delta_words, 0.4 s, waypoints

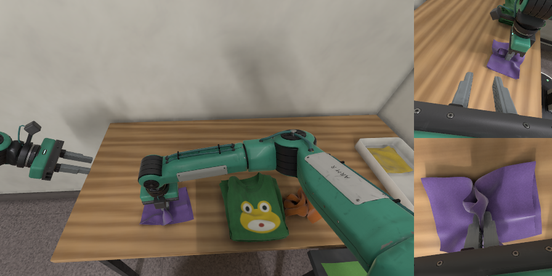R -144 656 305, 1 100 0, 99 -1 14, 4. L -366 491 360, 80 57 19, 23 -1 -97, 32. Base. Head -3 46. Camera 1433, 0 72 70, 100 0 0

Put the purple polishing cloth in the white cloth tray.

R up 7 away 1 tipaway 0 close 4 L right 0 B500500500
